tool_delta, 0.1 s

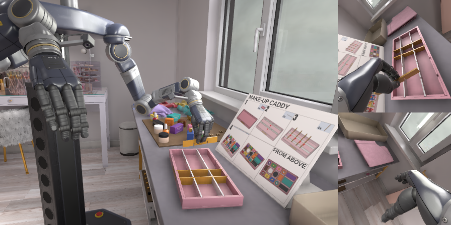R -196 130 411, 0 100 0, 68 0 -73, 96, tips 15 -12 123, 21 106 124, 4 106 125, -13 107 122, -28 104 102. L 127 310 824, 0 100 -3, -44 3 90, 0, tips 15 -40 125, 24 -54 126, 7 -55 125, -10 -42 56, -22 -42 51. Base. Camera 1143, 1 24 97, 100 -2 0

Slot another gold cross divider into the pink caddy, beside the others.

R500500500 L536464509501501524500t502485495i498507497m499505497r500500500l501500500 B500500500
